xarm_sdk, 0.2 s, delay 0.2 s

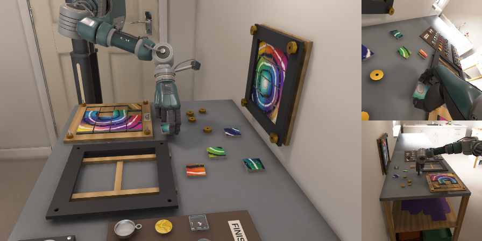R 540 -603 38, 1 0 -100, 36 -93 1, 43, tips 15 17 124, 23 75 125, 6 76 125, -10 41 57, -21 41 52. Base. Camera 718 -1346 452, -18 87 -46, 98 21 2
arm.set_servo_cartesian([540.0, -603.5, 38.3, 179.5, -0.7, 20.9])
arm.set_gripper_position(383)
arm.move_thumb(15.1, 17.1, 124.2)
arm.move_index(23.3, 75.0, 125.4)
arm.move_middle(6.1, 75.6, 125.1)
arm.move_ring(-9.8, 41.1, 57.3)
arm.move_little(-21.5, 40.8, 51.9)
base.move(0.0, 0.0, 0.0)

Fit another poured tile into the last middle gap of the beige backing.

arm.set_servo_cartesian([465.0, -582.3, 78.4, 176.9, -0.4, 20.6])
arm.set_gripper_position(248)
arm.move_thumb(16.1, 29.3, 122.3)
arm.move_index(23.3, 67.3, 124.4)
arm.move_middle(5.9, 69.9, 124.2)
arm.move_ring(-9.9, 41.8, 56.4)
arm.move_little(-21.1, 40.8, 51.8)
base.move(0.1, 0.0, 0.0)
